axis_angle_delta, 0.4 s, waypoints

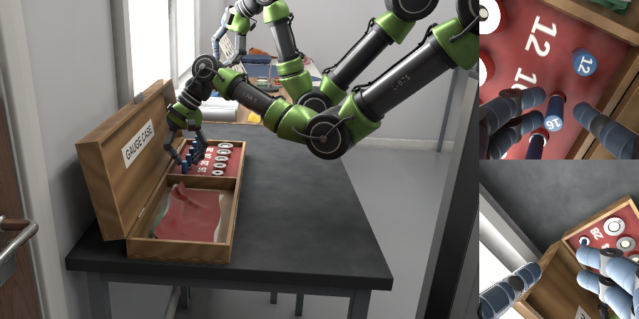R 576 -306 281, 31 0 -95, -80 54 -27, 30, tips 0 -24 145, 12 23 146, -12 23 147. L 648 -56 55, -4 -2 -100, 95 30 -5, 24, tips 0 21 145, 12 -20 146, -12 -20 146. Base. Camera 471 975 464, 3 -93 -36, -100 -5 3

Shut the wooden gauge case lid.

right position: 0.0 0.0 0.0; rotation: -0.05 -0.46 0.89 0.3; gripper: 2.1; thumb: 0.0 0.4 0.0; index: 0.0 -0.5 0.0; middle: 0.0 -0.5 0.0
left position: 0.0 0.0 0.7; gripper: 2.7; thumb: 0.0 0.1 0.0; index: 0.0 -0.2 0.0; middle: 0.0 -0.1 0.0
base: 0.0 0.0 0.0
